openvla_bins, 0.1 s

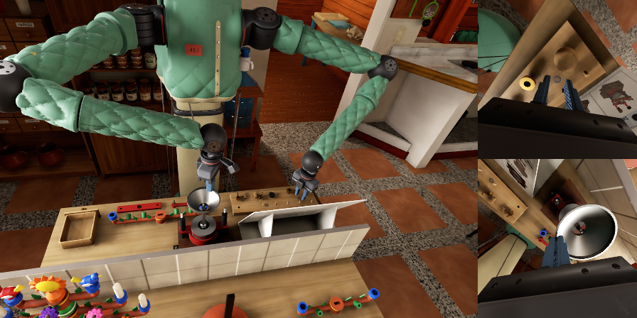R -97 96 942, -9 75 65, -31 60 -74, 3. L 287 167 1276, -9 76 65, 66 53 -53, 28. Base. Camera 975, 9 -76 -65

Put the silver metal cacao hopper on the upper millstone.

127 137 135 128 128 128 0 128 128 128 128 128 128 66 128 128 128
